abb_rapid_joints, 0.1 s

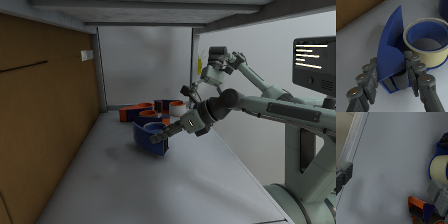R joints 143 46 -114 105 -51 64 -48, 528 -83 1082, 32 45 -83, 91 10 40, 111. L joints 122 41 -110 93 -86 38 25, 723 74 1052, 69 -46 -56, -56 -83 0, 37. Torso joints 272. Camera 769 599 1313, -13 -93 -33, -99 13 0
T_ROB_R: MoveAbsJ [143.1,46.3,-114.0,105.1,-51.4,63.8,-47.9], vmax, fine, tool0;
T_ROB_R: g_MoveTo 111.0;
T_ROB_L: MoveAbsJ [122.3,40.8,-109.5,93.4,-86.5,37.8,24.5], vmax, fine, tool0;
T_ROB_L: g_MoveTo 37.0;
Set_torso [272.1];

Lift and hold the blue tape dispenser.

T_ROB_R: MoveAbsJ [140.1,44.9,-116.7,103.0,-51.4,54.7,-36.9], vmax, fine, tool0;
T_ROB_L: MoveAbsJ [122.0,46.1,-108.9,99.0,-84.3,37.4,20.2], vmax, fine, tool0;
T_ROB_L: g_MoveTo 25.7;
